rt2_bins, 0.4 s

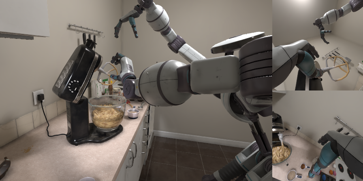R 761 -146 1506, 0 0 -100, 100 0 0, 119, tips 21 -14 152, 30 130 154, 6 130 155. L 727 186 1311, 80 -57 -20, 6 41 -91, 54, tips 21 -21 153, 30 -95 155, 6 -95 154. Camera 431 1025 1416, 20 -95 -24, -98 -22 3

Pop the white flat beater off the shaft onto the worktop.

0 128 128 128 128 128 128 0 128 128 128 128 128 128 128 128 128 150 112 122 134 86 139 140 128 128 128 128 128 128 128 128 128
